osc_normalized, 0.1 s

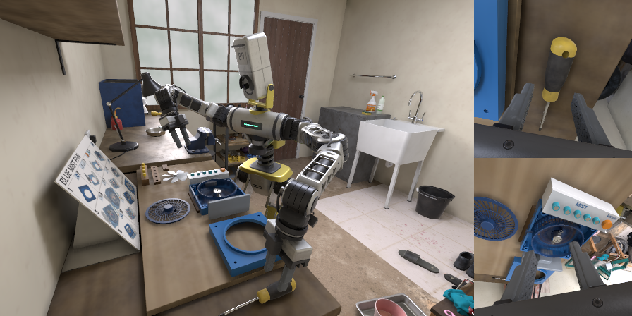R 378 -165 221, -3 47 -88, -99 -11 -3, 42. L 606 392 65, 15 -9 -98, 51 86 0, 48. Base. Camera 990 535 514, -77 -53 -36, -58 82 3

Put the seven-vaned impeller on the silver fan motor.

[-0.037, -0.116, -0.110, -0.124, -0.024, 0.051, 0.27, 0.000, 0.000, 0.000, 0.000, 0.000, 0.000, 0.12, 0.000, 0.000, 0.000]
